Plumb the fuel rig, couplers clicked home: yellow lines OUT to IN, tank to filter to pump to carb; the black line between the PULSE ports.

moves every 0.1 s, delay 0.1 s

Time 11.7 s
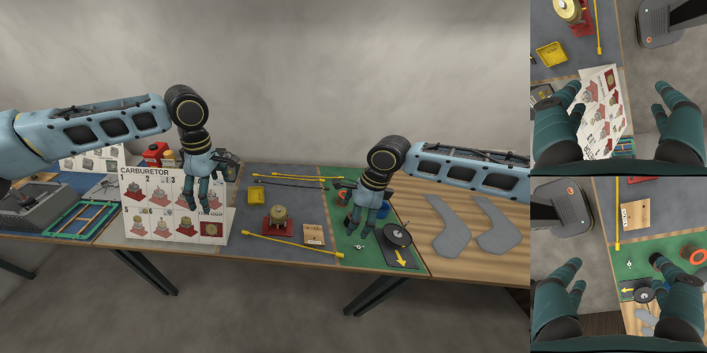C542 R566609327500600500523500597095t519445631i519556632m481556632r481444632e614538269 L464585329500600500475500403095t519555631i519444631m481444631r481556631e403533282

R500518499t500511500i500489500m500489500r500511500 L512536509500500500500t500489500i500511500m500511500r500489500
R500520499t500511500i500489500m500489500r500511500 L513540509t500489500i500511500m500511500r500489500
R499520499t500512500i500488500m500488500r500512500 L514541510t500489500i500511500m500511500r500489500
R499520498t500512500i500489500m500489500r500511500 L514542510t500489500i500511500m500511500r500489500e516515513
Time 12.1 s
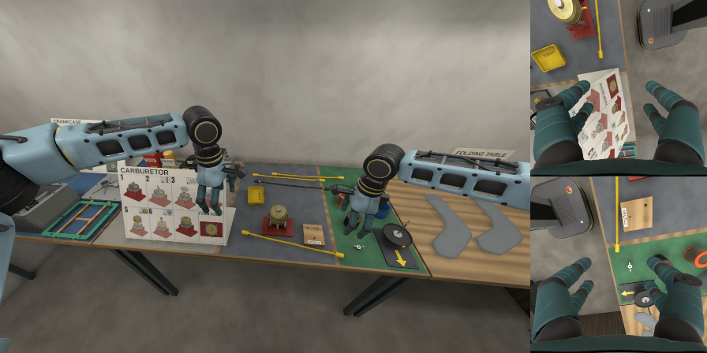C542 R566614327500600500523500597073t519456631i519545631m481545631r481454631e614539270 L467595332500600500475500403073t519544631i519454631m481454631r481546631e406537286

R499520498t500512500i500489500m500489500r500511500 L514542510t500489500i500511500m500511500r500489500e516515512
R500520498t500510500i500488500m500488500r500512500e500512504 L514542510t500489500i500511500m500511500r500489500e518515512
R500521499t500505500i500494500m500494500r500510500 L514542510t500495500i500510500m500510500r500490500
R500521499t500504500i500495500m500495500r500505500 L514542510t500496500i500505500m500505500r500495500
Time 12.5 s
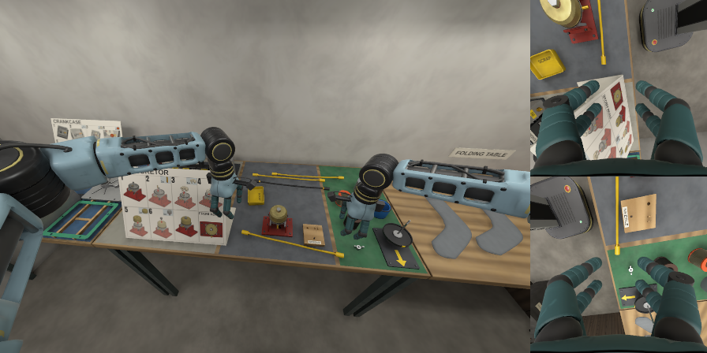C542 R566621327500600500523500597043t519472631i519531631m481531631r481469631e614542271 L473610336500600499475499403044t519529632i519468632m481468632r481532632e411542290

R500521499t500504499i500495499m500495499r500504499 L514542510t500496499i500505499m500505499r500495499
R499521499t500511497i500483496m500483496r500515496 L513542510t500488497i500515496m500515496r500485496
R499522498t500504499i500494499m500494499r500507499 L513542510t500499500i500502500m500502500r500498500
R499525498t500497501i500501501m500501501r500499501 L514542509
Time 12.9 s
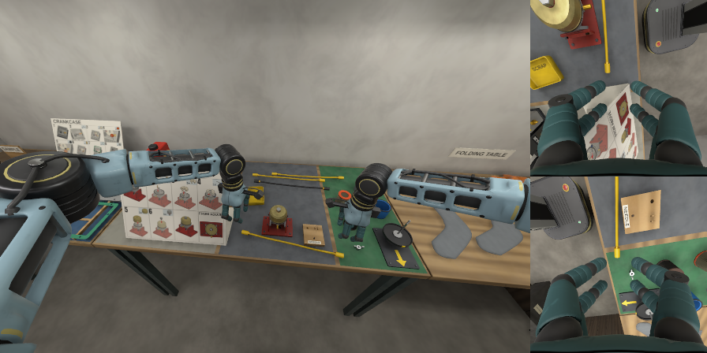C542 R566628327500600500523500597026t519479630i519521630m481521630r481479630e613545273 L477624340500600499475499403027t519521630i519478630m481478630r481522630e418548294

R499529498 L514542509
R500534499i500505501m500505501 L514542509e526523506
R500537499r500497500 L513542510500500499500t500501500
R499537499e495521508 L512539509
